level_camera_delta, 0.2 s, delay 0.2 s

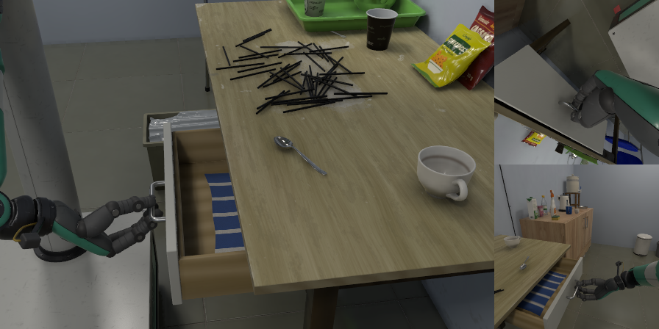R -178 591 728, 85 -21 48, 18 98 10, 8, tips 22 46 153, 30 73 155, 6 75 155. Camera 1255, 0 56 83, 100 0 0

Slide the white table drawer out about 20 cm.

R499500500500500500521t500487500i500514500m500511500
